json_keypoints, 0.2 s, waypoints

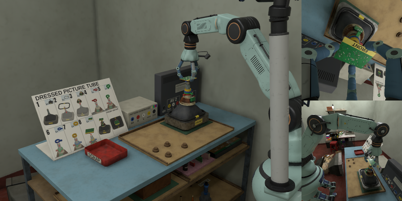R 563 -146 271, -1 0 -100, 3 100 0, 61, tips 0 -37 146, 34 20 146, -34 20 147. Base. Camera -415 1086 722, 67 -65 -35, -70 -72 0
{"arm": {"points": [564.3, -146.6, 391.3, 561.9, -186.6, 271.1, 564.5, -105.7, 271.4], "thumb": [0.0, -36.8, 146.4], "index": [33.8, 19.9, 146.5], "middle": [-33.8, 20.0, 146.6]}, "base": [0.0, 0.0, 0.000]}

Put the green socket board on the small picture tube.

{"arm": {"points": [563.8, -145.6, 389.4, 561.6, -178.5, 269.3, 563.7, -112.1, 269.5], "thumb": [0.0, -32.9, 144.8], "index": [24.9, 16.6, 144.5], "middle": [-24.9, 16.8, 144.7]}}
